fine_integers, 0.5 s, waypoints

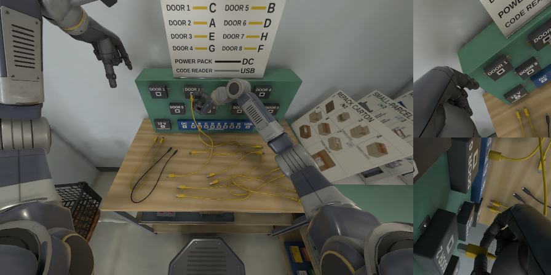R 666 74 295, 48 88 3, -4 6 -100, 2, tips 18 35 106, 18 58 109, 7 45 63, -10 43 56, -22 42 51. L 526 255 470, 0 0 -100, -100 0 0, 72, tips 15 12 123, 15 -106 124, 6 -44 74, -10 -41 67, -21 -39 60. Base. Head 0 48. Camera 114 1 646, 67 0 -74, 1 -100 0
66599,7380,29532,-14909,4296,-3427,212,1772,3472,10568,1818,5846,10877,653,4522,6268,-1009,4312,5551,-2209,4197,5098,52579,25499,46952,22209,-22204,-18,7197,1515,1230,12299,1546,-10552,12379,610,-4383,7412,-964,-4050,6656,-2147,-3881,5976,0,0,0,63,8343

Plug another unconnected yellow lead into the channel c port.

68486,7417,29586,-14953,4330,-3413,0,1794,4323,10153,2141,4537,9905,655,4456,6268,-1020,4339,5525,-2101,4035,5200,52587,25519,46944,22218,-22212,-8,7194,1506,1201,12308,1567,-10566,12421,612,-4383,7401,-973,-3974,6624,-2063,-3858,5916,-27,-20,-2,63,8343
